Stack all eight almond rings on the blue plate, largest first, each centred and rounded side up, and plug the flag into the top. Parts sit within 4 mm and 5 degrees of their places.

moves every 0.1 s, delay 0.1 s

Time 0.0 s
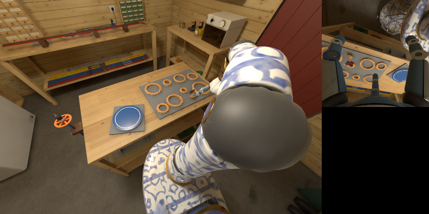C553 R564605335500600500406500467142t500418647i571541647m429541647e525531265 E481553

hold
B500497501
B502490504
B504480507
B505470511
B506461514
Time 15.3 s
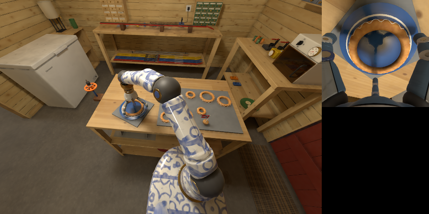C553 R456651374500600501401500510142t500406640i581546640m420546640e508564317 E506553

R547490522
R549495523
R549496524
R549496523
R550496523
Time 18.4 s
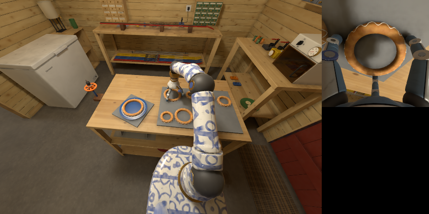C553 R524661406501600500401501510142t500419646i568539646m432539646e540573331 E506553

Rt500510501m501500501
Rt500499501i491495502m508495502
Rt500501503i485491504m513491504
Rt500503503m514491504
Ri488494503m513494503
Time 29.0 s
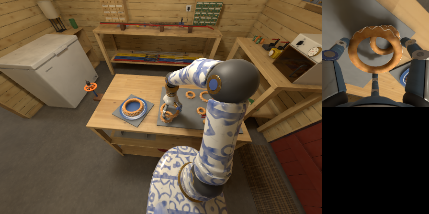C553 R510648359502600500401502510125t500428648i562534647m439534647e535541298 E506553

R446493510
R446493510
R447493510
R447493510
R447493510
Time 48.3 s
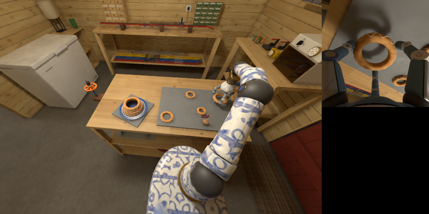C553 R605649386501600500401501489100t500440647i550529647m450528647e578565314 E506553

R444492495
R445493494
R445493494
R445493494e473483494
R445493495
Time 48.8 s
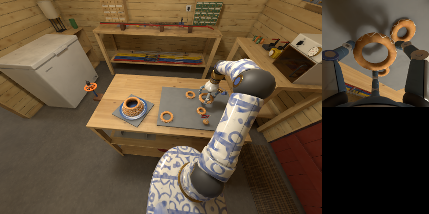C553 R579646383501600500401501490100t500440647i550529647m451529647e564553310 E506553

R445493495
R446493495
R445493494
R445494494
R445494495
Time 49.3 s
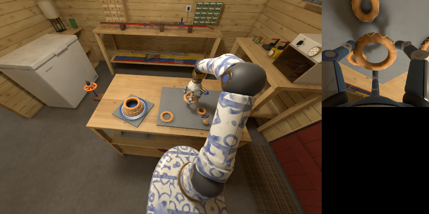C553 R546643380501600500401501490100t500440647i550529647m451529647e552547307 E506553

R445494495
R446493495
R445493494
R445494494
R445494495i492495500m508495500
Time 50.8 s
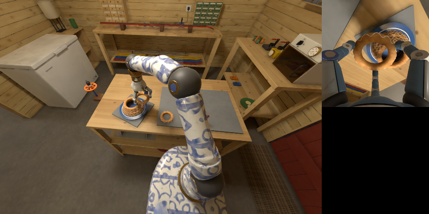C553 R459634372501600500401501490100t500440647i550529647m451528647e514556312 E506553

R459505496
R472509497m507494500
R487507498
hold
R500499500
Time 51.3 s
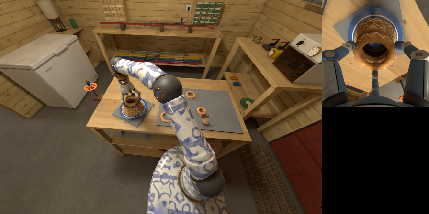C553 R449636371501600501401501490100t500440647i550529647m450528647e506563314 E506553

hold
R500501500
R500507500
R500513500499500500500
R500514500
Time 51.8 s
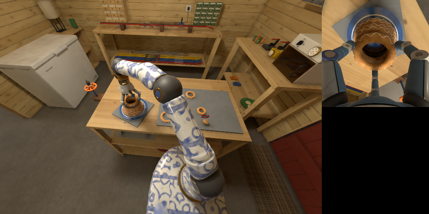C553 R448639371501600500401501490100t500440647i550529647m450528647e505564315 E506553

R500511500
R501506500
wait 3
Rt500503500i497497500m504498500
R500501500t500501500i500500501m500500501
Rt500499500i501501500m499501500
Rt500498500i501501500m498501500
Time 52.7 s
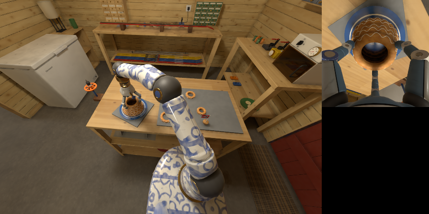C553 R448643371501600500401501489104t500438647i552530647m448529647e505565316 E506553

Rt500497500i502501500m498501500
R500499500t500497500i502501500m498501500
R501493499t500495500i505503500m495503500
R504487498m495504500
R516484495t500498499m496503499
R530486491
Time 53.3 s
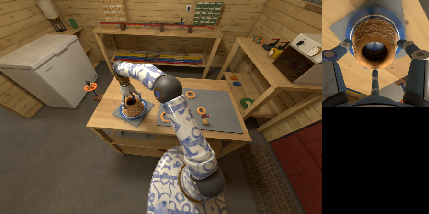C553 R450639370500600500401500489115t500433647i556532647m444532647e508561314 E506553

R541493488
R547501485
R549506484
R551507484
R550507485
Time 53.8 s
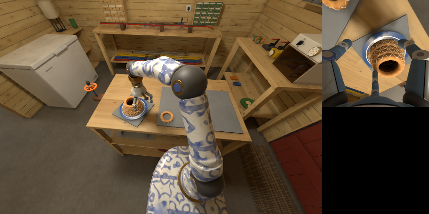C553 R476639363500600500401500489116t500433646i557533647m442533646e524547304 E506553

R550508485
R549508485
R549509485
R547512485
R543515486
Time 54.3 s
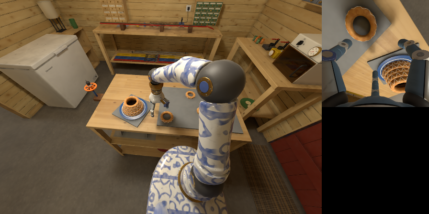C553 R499644355500600500401500489116t500433646i557533647m442533646e535539294 E506553

R531517490
R519517494
R509511497
R503504499
R500500500
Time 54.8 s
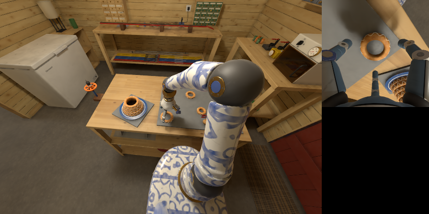C553 R511651351500600500401500489116t500433646i557533647m442533646e538538293 E506553

hold
hold
hold
R499511501501500500500t500506500i497498499m505498500
R499522501
R499524501i497498500
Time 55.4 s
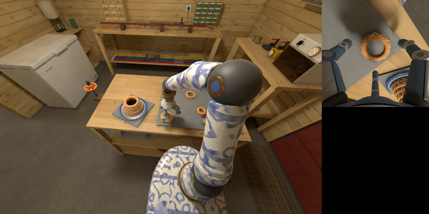C553 R511654352501600500401501489111t500436646i555531647m445532646e537540296 E506553

R500519500t500504501i497498501m504498501
R500510499t500499500i499500500m501499500
Rt500499500i497499500m503498500
Rt500503500i492496500m507496500
Rt500501500i501501500m499501500
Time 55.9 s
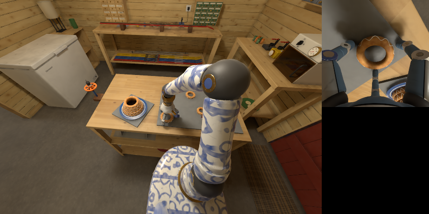C553 R511661352501600500401501489104t500439647i552530647m449529647e537542300 E506553

Rt500502500i498499500m501499500
Rt500506500i495497500m505497500
Rt500511500i490494500m510494500
Rt500511500i490494500m509495500
Rt500496500i496498500m499500500
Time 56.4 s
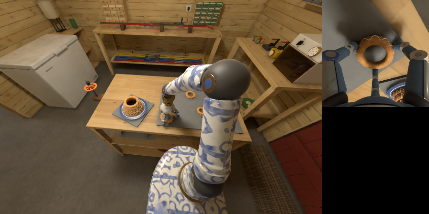C553 R511661352500600500401500489089t500447647i546526647m455526647e537542299 E506553

Rt500499500i496498500m504497500
Rt500503499i492495499m509495499
Rt500506500i491495499m510494499
Rt500507500i490495499m511494499
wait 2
R501492500
R500483501i490495499
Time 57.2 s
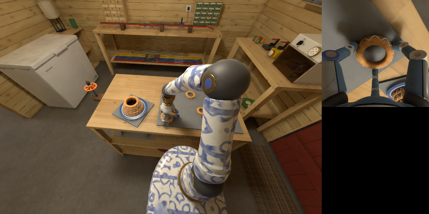C553 R511660352501600500401501489087t500447647i545525646m456525647e537541298 E506553

R495470502
R487461505
R474461508
R462467512
R452476515
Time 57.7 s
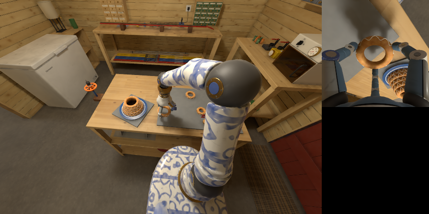C553 R501642355501600501401501490087t500447647i544525646m456525647e534539293 E506553

R448483516
R447487516
R447488516
R447488516
R447489516
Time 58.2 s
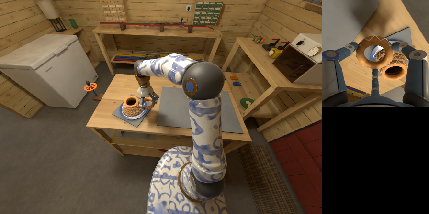C553 R470633364501600500401501490087t500447647i544525646m456525647e523547305 E506553

R447490516
R450493516
R460500513
R472507509
R486506504
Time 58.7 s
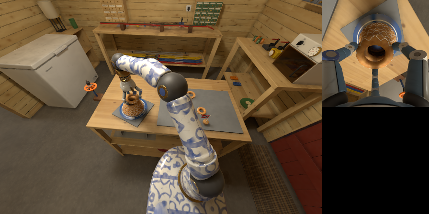C553 R450632370501600500401501490087t500447647i544525646m456525647e507562314 E506553

hold
hold
hold
R500507501
R500513501m510496499
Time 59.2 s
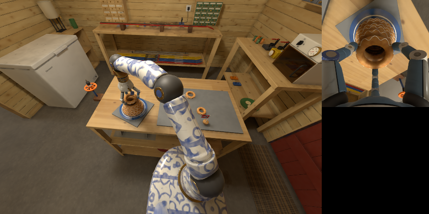C553 R448635371501600501401501490087t500447647i544525646m456525647e506563315 E506553

R500514501
R500511500
hold
hold
R500500500
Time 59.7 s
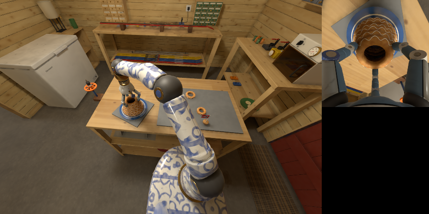C553 R448639371501600501401501490087t500447647i545525646m456525647e506564315 E506553

hold
Rt500504500i492497500m508497500
R500501500499500500500t500501500i497499500m503499500
Rt500499500i501500500m499500500
Rt500499500i501500500m499501500
Rt500498500i502501500m498501500
Rt500498500i502501500m498501500
R501499500t500494500i506504500m494503500
R502493500t500495500m494503500
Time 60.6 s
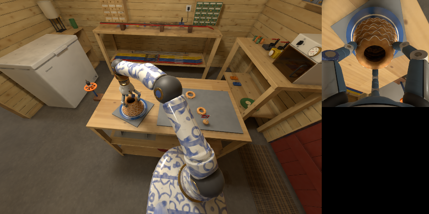C553 R448639371501600500401501490093t500444647i547526646m453527647e506564316 E506553

R505486501t500497500m496503500
R518483506
R533485511
R545493513
R551501515
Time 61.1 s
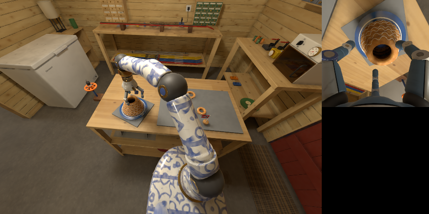C553 R458633374500600500401500490103t500440647i552529646m448530647e514559315 E506553

R554505516
R554506516
R552506515
R552506515
R553507516
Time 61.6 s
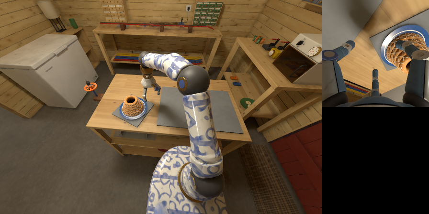C553 R489636383500600500401500489103t500440647i552529646m448530647e528554315 E506553

R553507516
R552506515
R553507515
R554507516
R553507516
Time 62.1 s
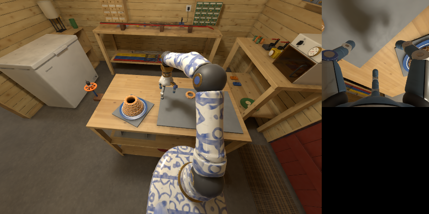C553 R515639391500600499401500489103t500440647i552529646m448530647e541555317 E506553

R553506516
R553506516
R553507516
R552508516
R551511515
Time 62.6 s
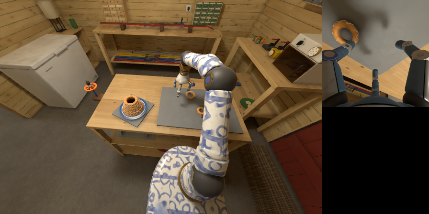C553 R546643400500600499401500489103t500440647i552529646m448530647e552562322 E506553

R548514514
R535517510
R521518506
R510512503
hold
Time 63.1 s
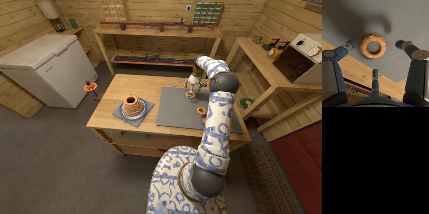C553 R562651405500600499401500489103t500440647i552529646m448530647e559570327 E506553

hold
hold
hold
R499510500501500500500t500505500i497499500m502499500
R499520500
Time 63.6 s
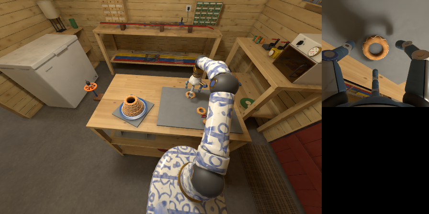C553 R562654405501600500401501489100t500442647i551529646m449529647e559570327 E506553

R500522500t500508500i492496501m507496501
R500517500t500502500i497498500m503498500
R500510500i496498500m504498500
Rt500497500i501501500m500500499
Rt500499500i498499500m502499500
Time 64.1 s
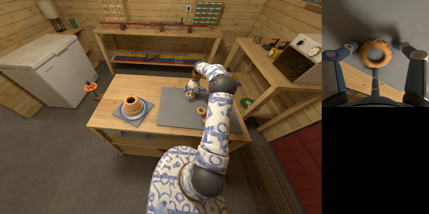C553 R562660405501600500401501489092t500445647i546527647m454527647e560573328 E506553

Ri501501500m499500500
Rt500502500i498499500m502498500
Rt500508500i493496500m507496500
Rt500512500i490494500m510494500
Rt500511500i490494500m510494500
Rt500501500i498499500m502499500
Rt500502499i496498499m505497499
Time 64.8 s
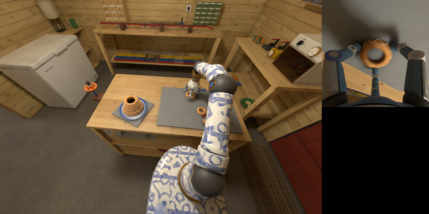C553 R562660405501600500401500489077t500453647i541524647m460523647e560573328 E506553

Rt500505499i492496499m509495499
Rm508495499
Rt500507499i491495499m510494499
Rt500507499
hold
R500499500
R499493499m509494498
R496485499
R484477495
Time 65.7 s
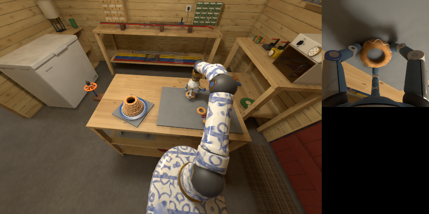C553 R561657405501600500401501489074t500455646i540523646m461522646e559571327 E506553

R471473491
R459475488
R452481486
R448485484
R447486484
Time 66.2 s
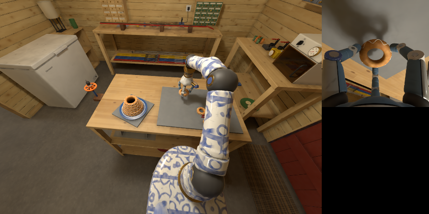C553 R540646398501600501401501489074t500455646i540523646m461522646e550560321 E506553

R448487484
R448488484
R447487484
R447487484
R448487484
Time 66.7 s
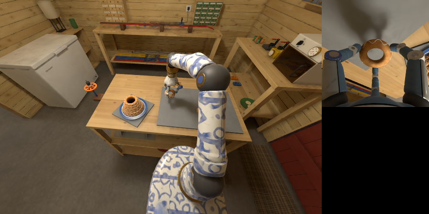C553 R512639390501600501401501490074t500455646i540523646m461522646e538554316 E506553

R448487484
R448487484
R448487484
R448487484
R448488484
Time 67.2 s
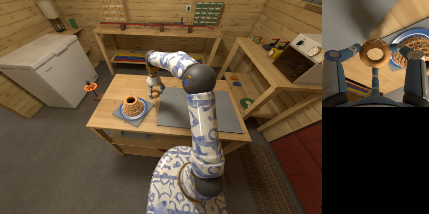C553 R481632381501600501401501490074t500455646i540523646m461522646e526554314 E506553

R447488484
R448488485
R449490485
R451493485
R461500488
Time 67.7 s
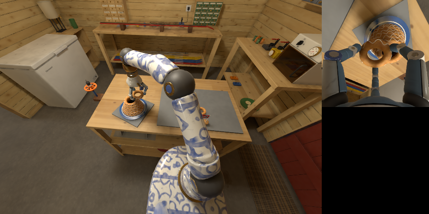C553 R454627372501600500401501490074t500455646i540523646m461522646e511559314 E506553

R473506492
R487506496
hold
R500499500
R500499500
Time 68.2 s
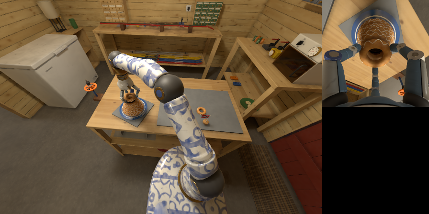C553 R449629371501600501401501490074t500455646i540523646m461522646e506562314 E506553

R500501500i492495499m508494499
R500507500
R500513500
R500514500
R500511500
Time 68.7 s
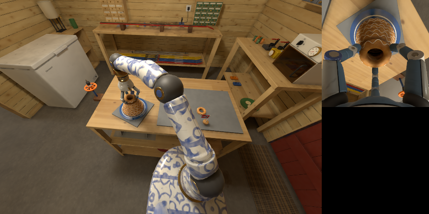C553 R449634371501600501401501490074t500454646i540522646m461522646e506562314 E506553

R500506500
R500502500
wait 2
R500501500t500503500i496498500m504497500
Rt500501500i499500500m500500501
Rt500499500i501500500m499500500
Rt500498500i502501500m499501500
Rt500498500i502501500m499501500
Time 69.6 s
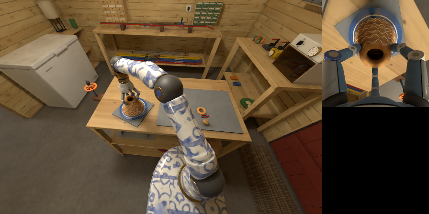C553 R449635371501600501401501490078t500453647i541523646m459523647e506563315 E506553

R501499500t500497500i503501500m498501500
R501493500t500494500i505503500m494503500
R505486500t500495500m495503500
R518484499
R534486498
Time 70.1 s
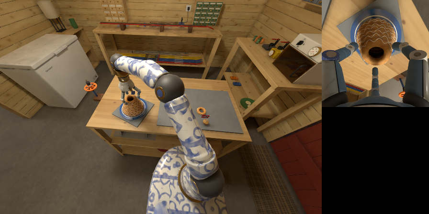C553 R452631371500600501401501489089t500447647i546526647m454526647e509560313 E506553

R546493497499500500500
R552501497
R554505497
R554506497
R553507497
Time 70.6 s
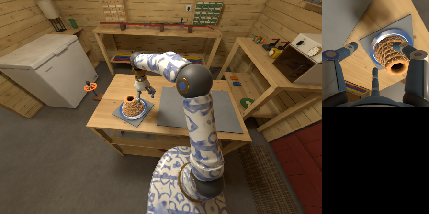C553 R482632369500600500401500489090t500447647i546526646m454526647e525548307 E506553

R554507497
R554507497
R554507497
R553507497
R554507497
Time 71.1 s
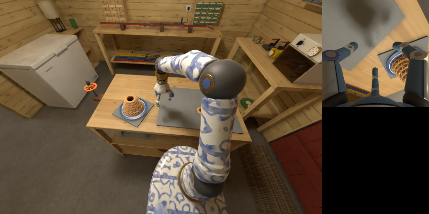C553 R507635368500600500401500489090t500447647i546526646m454526647e538541299 E506553

R554507497
R554507497
R553508497
R553507497
R554507498
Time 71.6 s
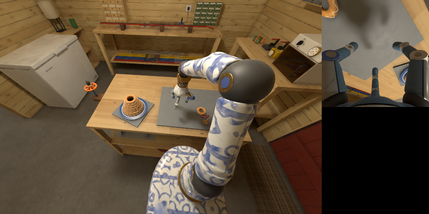C553 R536639366500600500401500489090t500447647i546526646m454526647e547540295 E506553

R553508497
R554508497
R553508497
R551511498
R547515498
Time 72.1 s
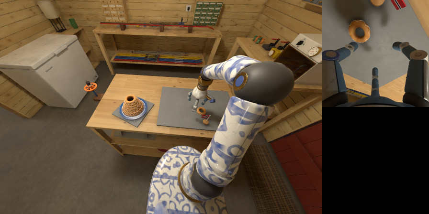C553 R565644365500600499401500489090t500447647i546526646m454526647e556541296 E506553

R536518498
R522518498
R509511499
hold
hold
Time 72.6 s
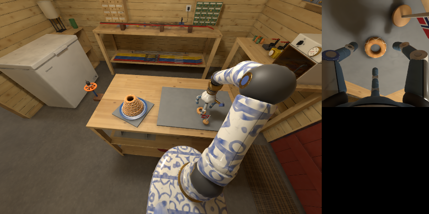C553 R575651364500600499401500489090t500447647i546526646m454526647e561544298 E506553

hold
R500500500
hold
R500506500t500505500i495498500m504498500
R500516500501500500500
R500523500i496498500m504498500e501506510
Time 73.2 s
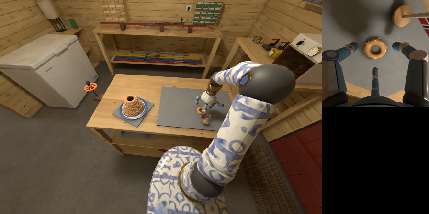C553 R576654364500600500401500489084t500450647i543525646m456525647e562545300 E506553

R500522499t500503500i496497500m504498500
R500514500t500501500i500499500m501500500
R500506499
R500501500
Ri501501500
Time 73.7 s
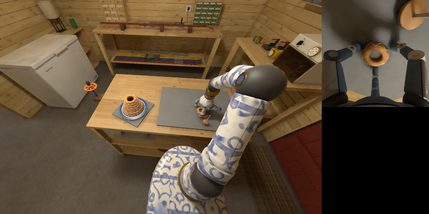C553 R576661364500600500401500489079t500452647i541523646m459524647e562547303 E506553

hold
Rt500506500i495497500m505497500
Rt500511500i490495500m510494500
Rt500512500i490494500
Rt500510500i490494500m511494500
Rt500501500i499499500m502499500
